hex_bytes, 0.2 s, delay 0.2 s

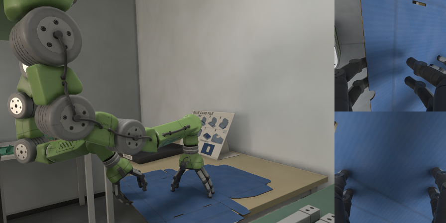R 82 373 843, 0 100 1, -90 0 43, 126, tips 18 -74 147, 18 75 146, -18 74 147, -18 -74 147. L -138 362 814, 43 87 24, 76 -50 42, 54, tips 18 34 147, 18 -36 147, -18 -36 147, -18 34 147. Base. Camera 388, 0 7 100, 100 4 0

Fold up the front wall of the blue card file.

80080080080080080010C80580A7F48008008008008008008008008007FD88B7C08497EE7F8AA080080080080080E7F98008127F8800800800800800800
